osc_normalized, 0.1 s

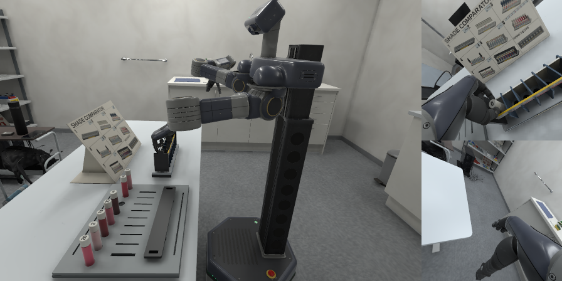R 222 -672 265, 0 0 -100, 77 -64 0, 96, tips 15 -12 123, 21 106 124, 4 106 125, -13 107 122, -28 104 102. L 473 49 116, 2 -1 -100, -100 -1 -2, 8, tips 15 -30 124, 15 -62 125, 7 -45 63, -10 -43 56, -22 -42 51. Base. Camera 288 955 550, -3 -92 -38, -100 2 4

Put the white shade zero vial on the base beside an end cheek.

[0.000, 0.000, 0.000, 0.000, 0.000, 0.000, -1.00, 0.000, 0.000, 0.000, 0.000, 0.000, 0.000, 0.000, 0.000, 0.000, 0.000, 0.000, 0.000, 0.000, 0.000, 0.000, -0.001, 0.001, -0.012, 0.000, 0.000, 0.000, 1.00, 0.000, 0.000, 0.000, 0.000, 0.000, 0.000, 0.000, 0.000, 0.000, 0.000, 0.000, 0.000, 0.000, 0.000, 0.000, 0.000, 0.000, 0.000]
